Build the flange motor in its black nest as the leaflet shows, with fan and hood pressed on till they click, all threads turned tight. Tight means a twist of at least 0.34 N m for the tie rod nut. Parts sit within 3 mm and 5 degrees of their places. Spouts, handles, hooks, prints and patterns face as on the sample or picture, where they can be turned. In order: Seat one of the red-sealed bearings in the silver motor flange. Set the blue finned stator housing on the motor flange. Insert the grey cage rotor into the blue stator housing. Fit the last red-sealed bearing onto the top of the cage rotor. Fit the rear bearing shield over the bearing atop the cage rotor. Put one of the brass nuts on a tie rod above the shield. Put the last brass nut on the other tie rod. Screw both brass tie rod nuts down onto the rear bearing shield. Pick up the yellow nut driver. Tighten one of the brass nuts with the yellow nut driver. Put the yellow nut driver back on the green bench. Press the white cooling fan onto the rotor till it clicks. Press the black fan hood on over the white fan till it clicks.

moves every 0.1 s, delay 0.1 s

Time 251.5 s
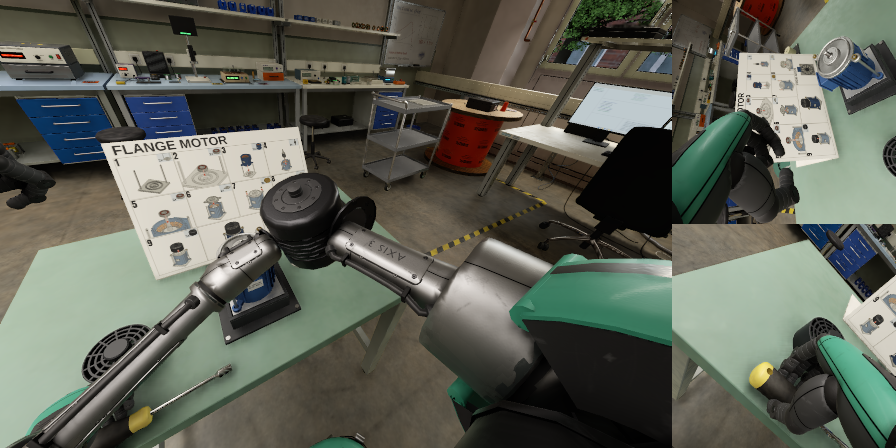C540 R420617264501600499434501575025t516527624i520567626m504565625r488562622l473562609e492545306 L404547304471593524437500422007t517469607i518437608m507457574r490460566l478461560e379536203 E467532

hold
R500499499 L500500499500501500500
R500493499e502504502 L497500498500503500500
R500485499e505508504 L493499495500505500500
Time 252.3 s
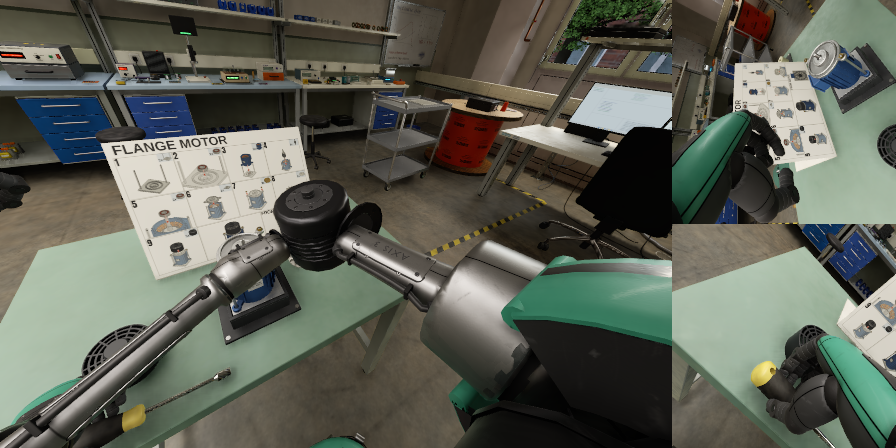C540 R420608264500600495432503573024t517527624i520567626m504565625r487560622l473561609e498549311 L398547300475593528426500433007t517469607i518437608m507457574r490460566l478461560e379537198 E467532

R503462510485493502500 L478500485500516500500
R503460510484492503500 L480500487500515500500
R504460510483492503500 L485500490500511500500
R504460510482492502500 L490500493500507500500
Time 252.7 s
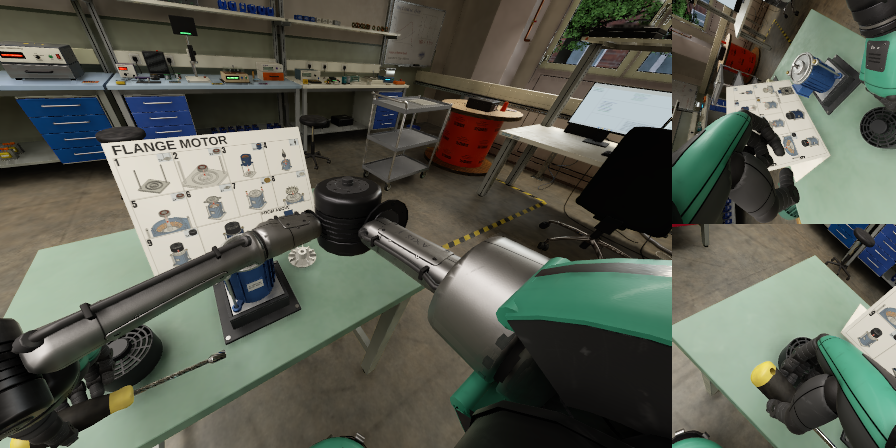C540 R422592268497596473424515564025t516527624i520567626m504565625r487561622l473561609e510548319 L389547294482593533412500452007t517469607i518437608m507457574r490460566l478461560e379538196 E467532

R503460510483492502500e522497512
R503460510483492502500e519497509 L499499499
R503460510483492503500e516500507
R503460510483492503500e513501505
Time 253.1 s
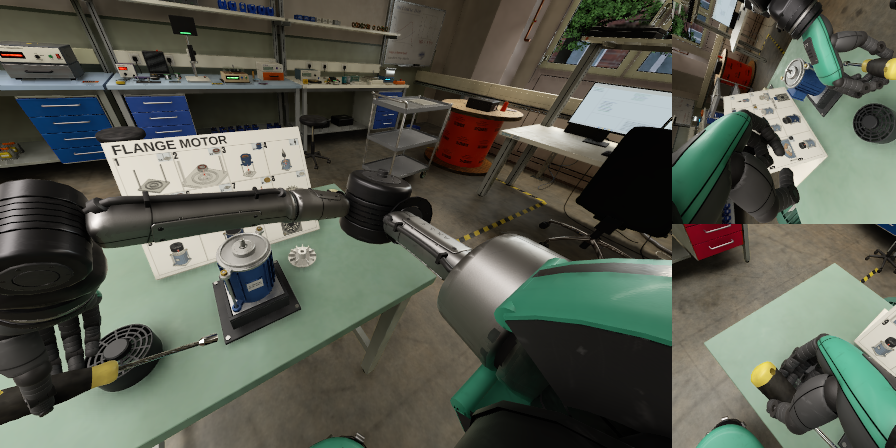C540 R423575271498586450417527549025t516526624i520567626m504565625r487561622l473561609e519548323 L387547293483593534410500455007t517469607i518437608m507457574r490460566l478461560e379538196 E467532

R503461509483491502500
R503461510483491502500
R504464511483492502500t500540481
R505466514483492503500
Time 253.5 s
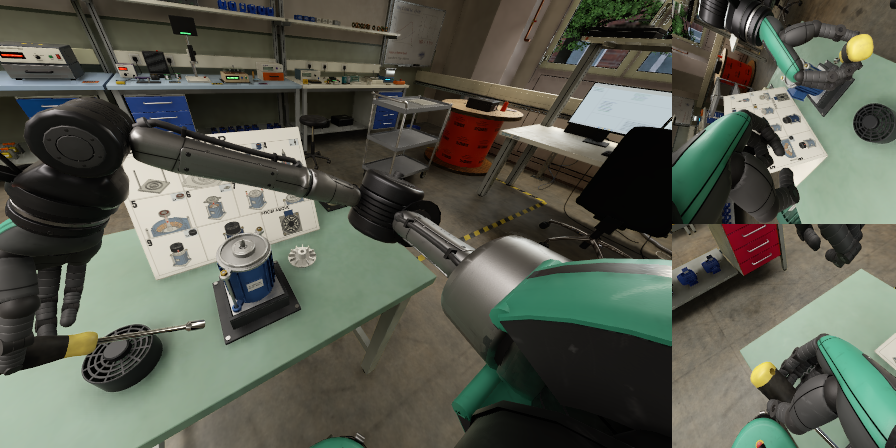C540 R425558275502571430410533530025t516526624i520567626m504565625r487561622l473561609e521549324 L387547293483593534411500455007t517469607i518437608m507457574r490460566l478461560e379538196 E467532

R506468517483492503500
R507470520483492502500
R509474523482492502500
R510477526482492502500
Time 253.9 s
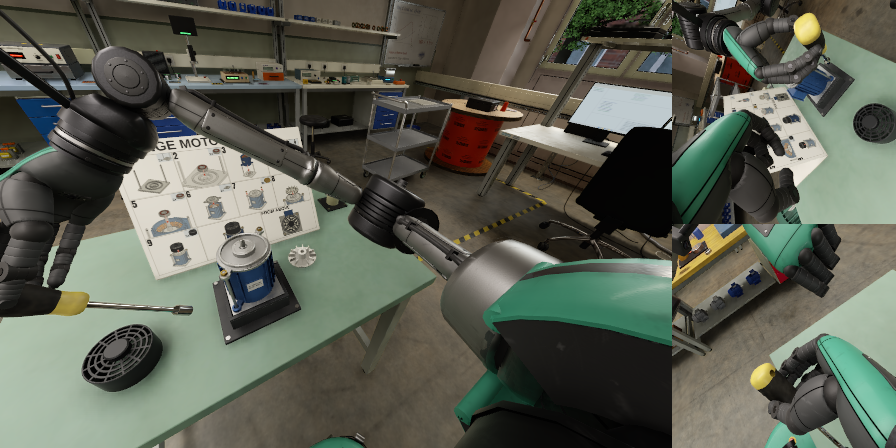C540 R428544282509552415407534511025t514526624i520566626m504566625r487562622l473561609e521552323 L387547293483593534411500455007t517469607i518437608m507457574r490460566l478461560e379538196 E467532

R512480529483492503500
R513482532483492503500
R513484534483492502500
R513485533484491502500
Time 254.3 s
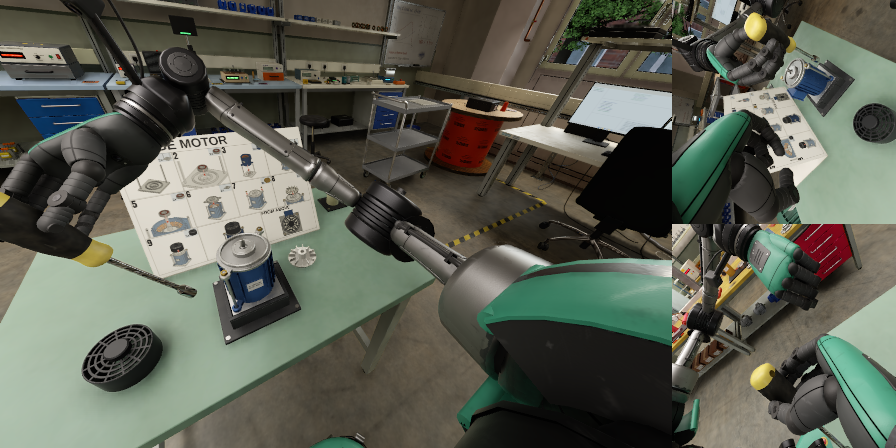C540 R433535294517529406405530492025t514526624i520566626m504566625r487562622l473561609e520554322 L387547293483593534411500455007t517469607i518437608m507457574r490460566l478461560e379538196 E467532

R511488527486493502500
R508493521489495501500
R503502512494496499500
R500509504498498498500t504541482r501492497
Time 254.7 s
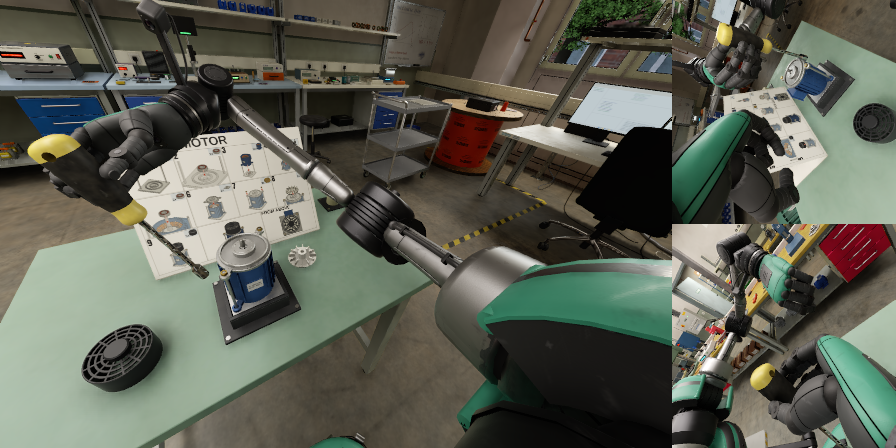C540 R438530304525513404406525479025t514526624i520566626m504565625r487562622l473561609e517554321 L387547293483593534411500455007t517469607i518437608m507457574r490460566l478461560e379538196 E467532

R497514499500499497500
R497514498501500497500
R498508498
R499503499
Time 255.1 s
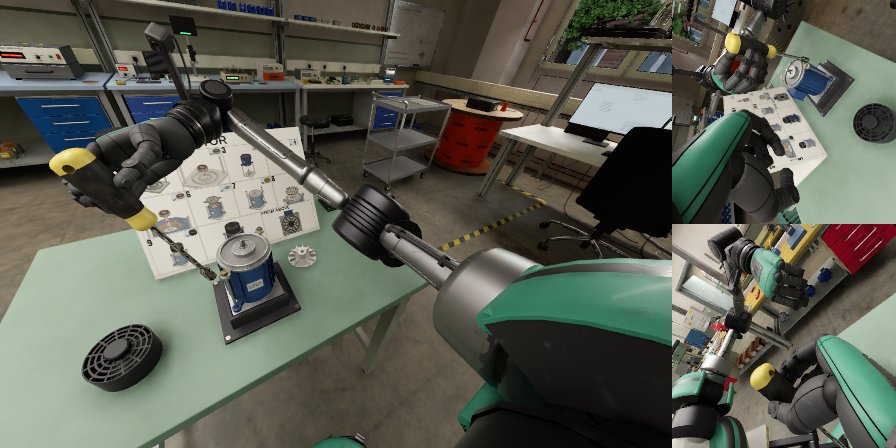C540 R437536305527511404407528476025t514526624i520566626m504565625r487561622l473561609e516555320 L387547293483593534411500455007t517469607i518437608m507457574r490460566l478461560e379538196 E467532

R500500500501500500500
hold
hold
R500500499501500499500
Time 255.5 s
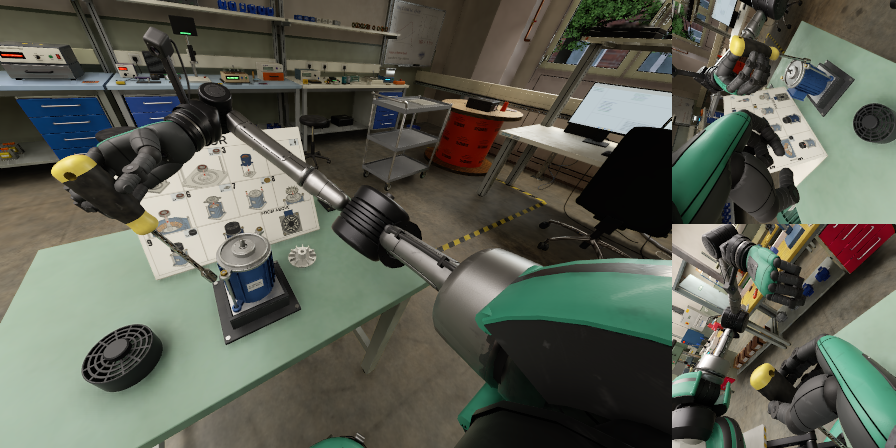C540 R437536305527511404407528477025t514526624i520566626m504565625r487561622l473561609e516555320 L387547293483593534411500455007t517469607i518437608m507457574r490460566l478461560e379538196 E467532

R500500499503499499500t503540482i501476491r501493498
R500501500504498499500
R500501500504499499500e499492502
R500502499504499499500i497478492r501492497
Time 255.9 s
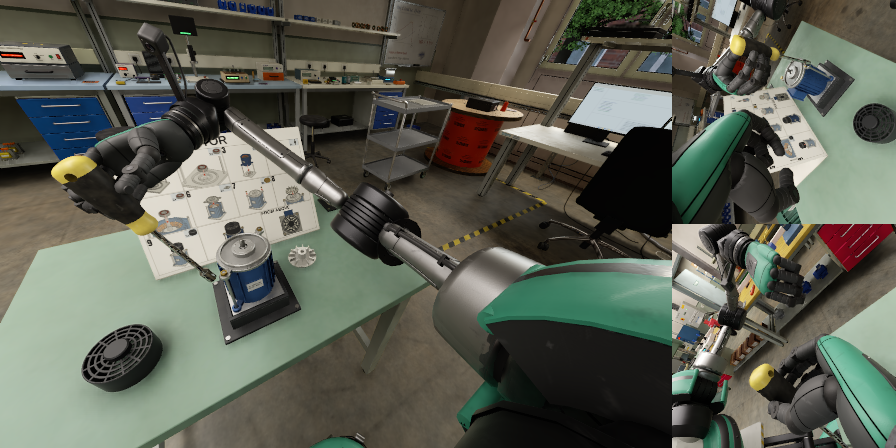C540 R437537305529514405408530476025t514526624i523565626m504565625r487562622l473561609e515554320 L387547293483593534411500455007t517469607i518437608m507457574r490460566l478461560e379538196 E467532

R500501499504499499500e501490503
R499501499504498499500t504539483i497479492
R500501500504499499500
Re501495502
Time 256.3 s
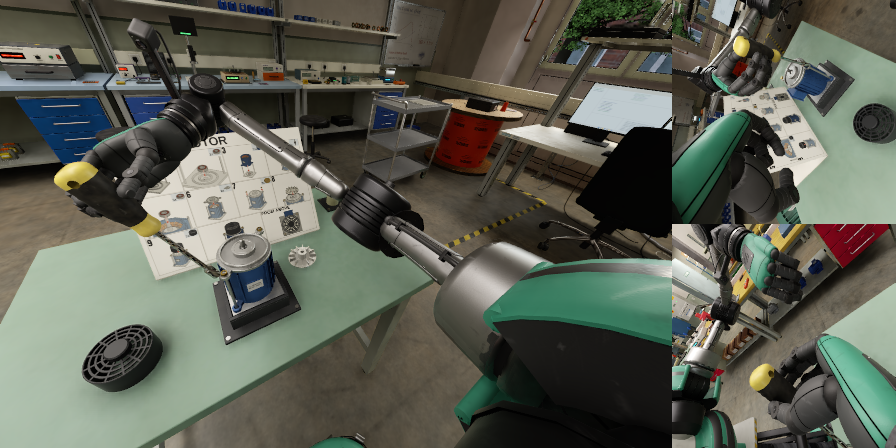C540 R436538305531520407409533476025t514526624i521566626m504565625r487562622l473561609e515550321 L387547293483593534411500455007t517469607i518437608m507457574r490460566l478461560e379538196 E467532

R500500500501500500500t504540483i499477492r501493497
hold
hold
R502498500t504539483i499478492m500487494r501494498
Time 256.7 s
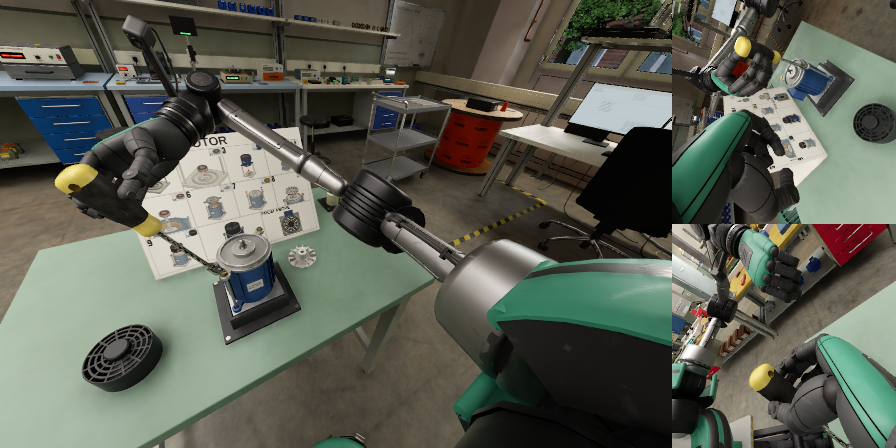C540 R436538305531521407409533477025t514526624i522565626m504565625r487562621l473561609e515549321 L387547293483593534411500455007t517469607i518437608m507457574r490460566l478461560e379538196 E467532

R503498501
R503499502499500500500t505538484i498479492m500488495
R503499501
R502500501r501494498
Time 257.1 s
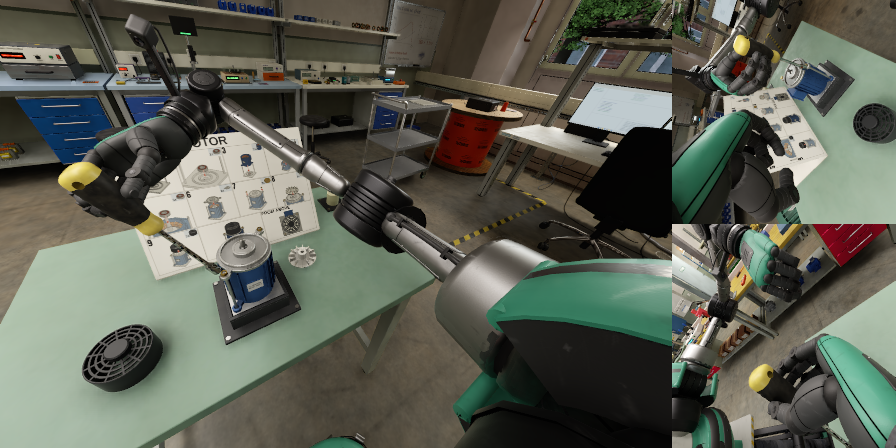C540 R437538306531521407409533477025t514525624i523565626m504565625r488562621l473561609e516549322 L387547293483593534411500455007t517469607i518437608m507457574r490460566l478461560e379538196 E467532

R501501500
R500502500
Rr500495498
hold
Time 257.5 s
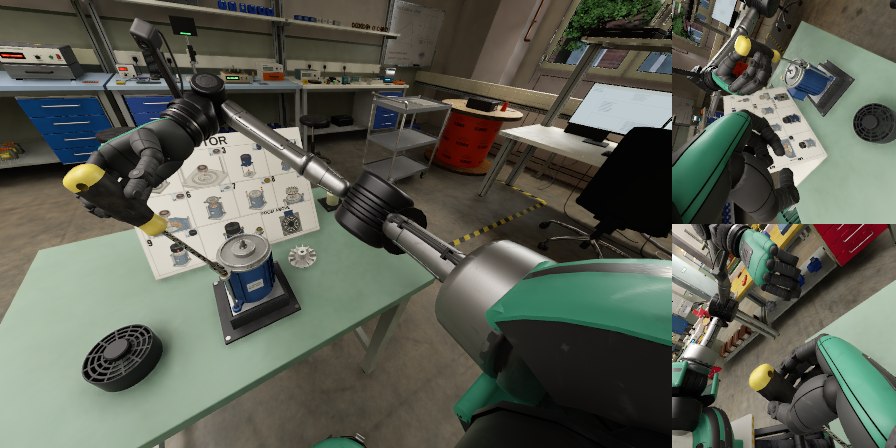C540 R437539306531520407409533477025t514525624i521566626m504565625r488562621l473561609e516550322 L387547293483593534411500455007t517469607i518437608m507457574r490460566l478461560e379538196 E467532

hold
R501501500500500499500
R501501500501500498500
hold
R501501500502500498500
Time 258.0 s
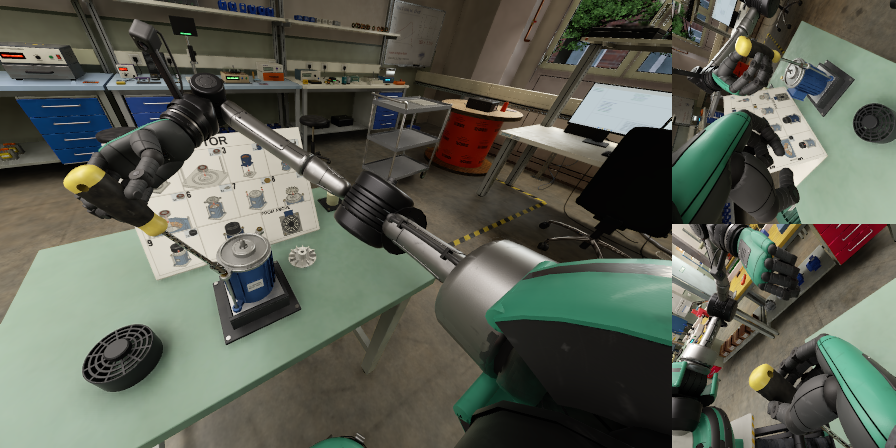C540 R437539306531520407409534477025t514525624i521565626m504565625r487562621l473561609e516549322 L387547293483593534411500455007t517469607i518437608m507457574r490460566l478461560e379538196 E467532

R501501500502500497500
R501501501501500497500
R502501502
R504501502498500499500t506539483m500487494r501495499
